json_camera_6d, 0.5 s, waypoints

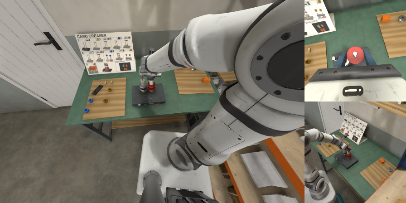R -6 -171 628, 3 -14 99, 100 2 -2, 52. Base. Camera 646, 0 -53 -85
{"arm": {"position": [-0.006, -0.171, 0.628], "rotation": [0.020, -0.990, -0.141, 0.999, 0.023, -0.025], "gripper": 0.052}, "base": [0.000, 0.000, 0.000]}

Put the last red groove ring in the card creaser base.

{"arm": {"position": [-0.006, -0.155, 0.654], "rotation": [0.020, -0.990, -0.141, 0.999, 0.023, -0.024], "gripper": 0.042}, "base": [0.000, 0.000, 0.000]}
